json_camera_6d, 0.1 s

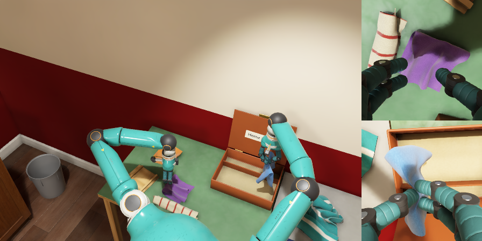R 390 178 1460, 0 75 66, -90 -29 32, 0, tips 0 -12 143, 12 0 145, -12 2 144. L -52 266 1530, 0 74 67, 17 -66 73, 33, tips 0 25 145, 12 -25 146, -12 -25 146. Base. Camera 1336, 0 -75 -66
{"right": {"position": [0.390, 0.178, 1.460], "rotation": [-0.431, 0.598, -0.676, -0.902, -0.285, 0.323], "gripper": 0.000, "thumb": [0.000, -0.012, 0.143], "index": [0.012, 0.000, 0.145], "middle": [-0.012, 0.002, 0.144]}, "left": {"position": [-0.052, 0.266, 1.530], "rotation": [-0.985, -0.112, 0.130, 0.171, -0.660, 0.732], "gripper": 0.033, "thumb": [0.000, 0.025, 0.145], "index": [0.012, -0.025, 0.146], "middle": [-0.012, -0.025, 0.146]}, "base": [0.000, 0.000, 0.000]}

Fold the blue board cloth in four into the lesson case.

{"right": {"position": [0.389, 0.178, 1.460], "rotation": [-0.431, 0.598, -0.676, -0.903, -0.285, 0.323], "gripper": 0.000, "thumb": [0.000, 0.000, 0.138], "index": [0.012, -0.009, 0.141], "middle": [-0.012, -0.005, 0.140]}, "left": {"position": [-0.052, 0.266, 1.530], "rotation": [-0.985, -0.112, 0.130, 0.171, -0.660, 0.732], "gripper": 0.033, "thumb": [0.000, 0.025, 0.145], "index": [0.012, -0.025, 0.147], "middle": [-0.012, -0.025, 0.147]}, "base": [0.000, 0.000, 0.000]}
